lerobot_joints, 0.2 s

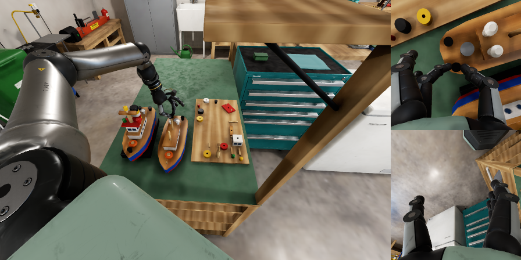R joints 1 131 10 126 -70 38 46, 379 -395 1134, 0 1 -100, 0 100 1, 126, tips 0 -75 145, 23 74 147, 0 74 147, -23 74 147. L joints 101 68 -112 76 -70 27 106, 545 465 932, 9 -36 -93, -99 -9 -6, 15, tips 0 18 145, 23 -78 144, 0 -15 147, -23 -78 144. Torso joints 738. Base. Head 33 48. Camera 120 43 1463, 56 36 -75, 54 -84 0
{"right_j1.pos": 1.0, "right_j2.pos": 130.6, "right_j3.pos": 9.7, "right_j4.pos": 125.7, "right_j5.pos": -70.1, "right_j6.pos": 38.0, "right_j7.pos": 45.9, "right_grip.pos": 100, "right_thumb_x.pos": 0.0, "right_thumb_y.pos": -75.3, "right_thumb_z.pos": 145.1, "right_index_x.pos": 23.0, "right_index_y.pos": 73.6, "right_index_z.pos": 146.7, "right_middle_x.pos": 0.0, "right_middle_y.pos": 73.6, "right_middle_z.pos": 146.7, "right_ring_x.pos": -23.0, "right_ring_y.pos": 73.6, "right_ring_z.pos": 146.7, "left_j1.pos": 101.4, "left_j2.pos": 67.5, "left_j3.pos": -112.4, "left_j4.pos": 76.2, "left_j5.pos": -70.2, "left_j6.pos": 27.1, "left_j7.pos": 105.7, "left_grip.pos": 12, "left_thumb_x.pos": 0.0, "left_thumb_y.pos": 17.8, "left_thumb_z.pos": 144.9, "left_index_x.pos": 23.0, "left_index_y.pos": -78.4, "left_index_z.pos": 144.5, "left_middle_x.pos": 0.0, "left_middle_y.pos": -14.8, "left_middle_z.pos": 146.5, "left_ring_x.pos": -23.0, "left_ring_y.pos": -78.4, "left_ring_z.pos": 144.4, "t1.pos": 738.0, "forward.pos": 0.0, "left.pos": 0.0, "turn_left.pos": 0.0, "pan.pos": 32.8, "tilt.pos": 48.2}

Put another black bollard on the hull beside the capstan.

{"right_j1.pos": 0.9, "right_j2.pos": 130.7, "right_j3.pos": 9.7, "right_j4.pos": 125.7, "right_j5.pos": -70.1, "right_j6.pos": 38.0, "right_j7.pos": 45.9, "right_grip.pos": 100, "right_thumb_x.pos": 0.0, "right_thumb_y.pos": -75.3, "right_thumb_z.pos": 145.1, "right_index_x.pos": 23.0, "right_index_y.pos": 73.6, "right_index_z.pos": 146.8, "right_middle_x.pos": 0.0, "right_middle_y.pos": 73.6, "right_middle_z.pos": 146.8, "right_ring_x.pos": -23.0, "right_ring_y.pos": 73.6, "right_ring_z.pos": 146.8, "left_j1.pos": 100.6, "left_j2.pos": 67.4, "left_j3.pos": -112.3, "left_j4.pos": 76.0, "left_j5.pos": -69.4, "left_j6.pos": 27.0, "left_j7.pos": 105.7, "left_grip.pos": 0, "left_thumb_x.pos": 0.0, "left_thumb_y.pos": 11.8, "left_thumb_z.pos": 142.3, "left_index_x.pos": 23.0, "left_index_y.pos": -78.5, "left_index_z.pos": 144.4, "left_middle_x.pos": 0.0, "left_middle_y.pos": -4.5, "left_middle_z.pos": 142.7, "left_ring_x.pos": -23.0, "left_ring_y.pos": -78.6, "left_ring_z.pos": 144.4, "t1.pos": 738.0, "forward.pos": 0.0, "left.pos": 0.0, "turn_left.pos": 0.0, "pan.pos": 32.8, "tilt.pos": 48.2}
